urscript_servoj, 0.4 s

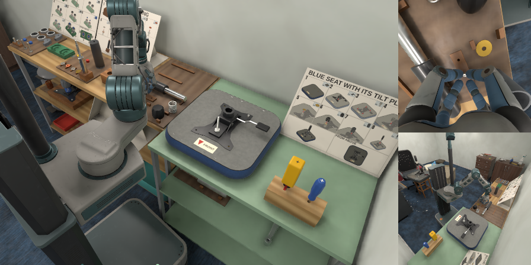R joints -15 -31 37 107 0 37 -75, 485 322 52, 0 -1 -100, -52 85 0, 16, tips 0 -17 157, 17 0 157, 0 18 158, -18 0 158. Torso joints 585. Base. Camera -169 -617 921, 52 46 -72, 68 -73 2
servoj([-0.2652, -0.5473, 0.6507, 1.8602, 0.0033, 0.6376, -1.3066])
rq_move(229)
set_thumb([0.000, -0.017, 0.157])
set_index([0.017, 0.000, 0.157])
set_middle([0.000, 0.018, 0.158])
set_ring([-0.018, 0.000, 0.158])
set_torso([0.585])
set_base([0.000, 0.000, 0.0000])

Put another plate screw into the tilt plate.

servoj([-0.2656, -0.5456, 0.7001, 1.8551, 0.0035, 0.5901, -1.3077])
set_thumb([0.000, -0.018, 0.157])
